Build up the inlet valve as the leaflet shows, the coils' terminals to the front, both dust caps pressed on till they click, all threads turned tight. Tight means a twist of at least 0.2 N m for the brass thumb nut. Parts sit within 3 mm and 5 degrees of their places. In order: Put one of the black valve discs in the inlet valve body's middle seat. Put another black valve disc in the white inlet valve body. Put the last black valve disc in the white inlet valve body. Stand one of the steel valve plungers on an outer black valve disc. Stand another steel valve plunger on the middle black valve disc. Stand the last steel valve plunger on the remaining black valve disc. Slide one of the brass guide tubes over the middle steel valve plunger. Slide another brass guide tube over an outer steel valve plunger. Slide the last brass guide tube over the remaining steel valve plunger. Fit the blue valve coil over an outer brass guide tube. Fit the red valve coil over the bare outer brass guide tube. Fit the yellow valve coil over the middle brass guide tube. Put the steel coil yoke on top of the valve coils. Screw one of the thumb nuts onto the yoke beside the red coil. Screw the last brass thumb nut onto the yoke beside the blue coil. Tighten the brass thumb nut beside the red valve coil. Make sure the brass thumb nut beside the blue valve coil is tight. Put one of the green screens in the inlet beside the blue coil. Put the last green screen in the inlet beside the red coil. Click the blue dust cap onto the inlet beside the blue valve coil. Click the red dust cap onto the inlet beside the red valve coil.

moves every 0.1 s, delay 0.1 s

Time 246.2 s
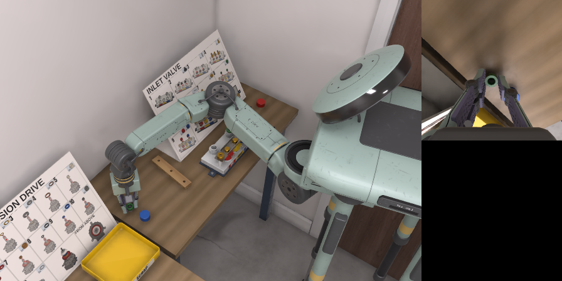C548 R439846487500600500597500526023e510781543

hold
hold
hold
hold
R501494501
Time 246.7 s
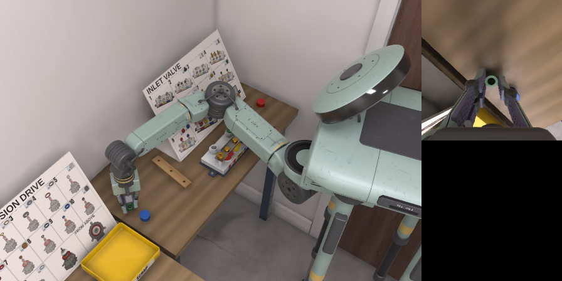C548 R439846487500600500597500526022e510781543

R504489504500499500500
R513489511500496500500
R522492518499493500500
R531493527499491500500
R538492532500489500500
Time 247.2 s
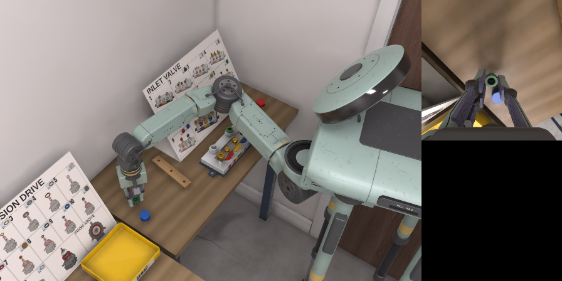C548 R445842493499600500595501532022e515779547

R541492535500488499500
R542492536500488499500
R543492537500488499500
R542491536500488499500
R542491535500487499500
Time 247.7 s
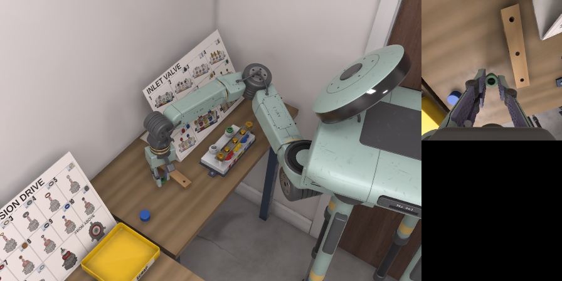C548 R467837511499600500586501551022e539778561

R543492536501487499500
R542492536501488499500
R542492537500488499500
R542492536500488499500
R542492536500487499500
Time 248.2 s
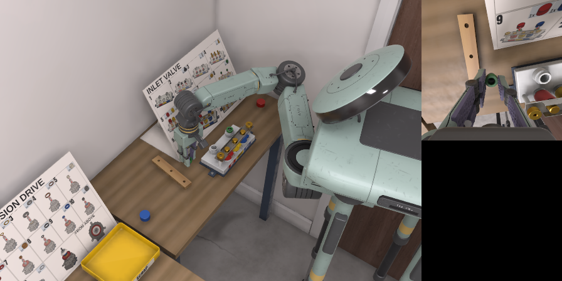C548 R488833529499600500573501569022e567780568

R540492534500488499500
R536493531500489499500
R528496524500492499500e533504495
R519500516501495499500
R510505508501497499500
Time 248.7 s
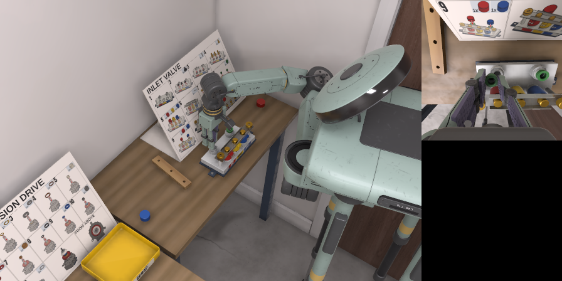C548 R506830544499600499559501581022e591785567

R503507503
R500506501
hold
R500501500
hold
